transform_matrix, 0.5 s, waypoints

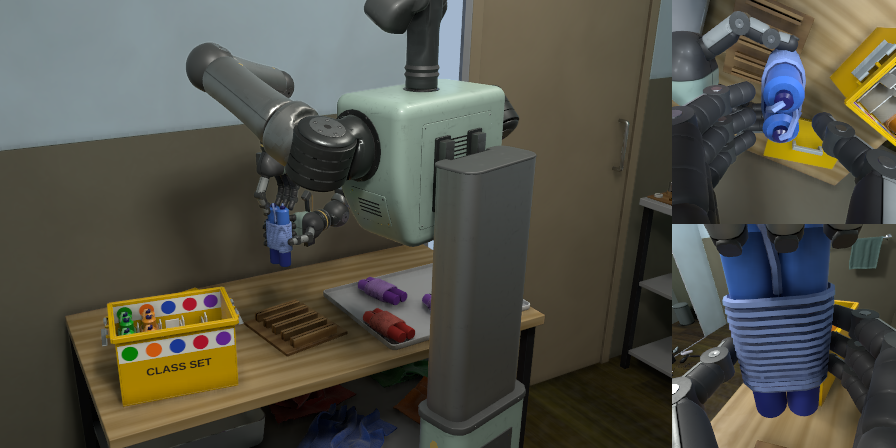R 533 -9 290, -18 98 0, 98 18 -1, 68, tips 0 -44 145, 23 41 147, 0 41 146, -23 41 147. L 539 -2 377, -1 -1 -100, -20 98 -1, 46, tips 0 33 145, 23 -31 147, 0 -31 147, -23 -32 147. Base. Camera -862 1020 963, 71 -62 -35, -66 -75 -1
right matrix: 0.005 0.984 -0.180 0.533 0.003 0.179 0.984 -0.009 1.000 -0.005 -0.002 0.290; gripper: 0.068; thumb: 0.000 -0.044 0.145; index: 0.023 0.041 0.147; middle: 0.000 0.041 0.146; ring: -0.023 0.041 0.147
left matrix: -0.980 -0.196 -0.014 0.539 -0.196 0.981 -0.008 -0.002 0.015 -0.006 -1.000 0.377; gripper: 0.046; thumb: 0.000 0.033 0.145; index: 0.023 -0.031 0.147; middle: 0.000 -0.031 0.147; ring: -0.023 -0.032 0.147
base: 0.000 0.000 0.000

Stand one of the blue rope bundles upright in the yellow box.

right matrix: 0.005 0.984 -0.180 0.533 0.003 0.180 0.984 -0.009 1.000 -0.005 -0.002 0.290; gripper: 0.053; thumb: 0.000 -0.012 0.138; index: 0.023 0.024 0.144; middle: 0.000 0.023 0.144; ring: -0.023 0.022 0.144
left matrix: -0.980 -0.197 -0.014 0.539 -0.196 0.980 -0.008 -0.003 0.015 -0.005 -1.000 0.373; gripper: 0.031; thumb: 0.000 0.025 0.145; index: 0.023 -0.023 0.147; middle: 0.000 -0.023 0.147; ring: -0.023 -0.023 0.147
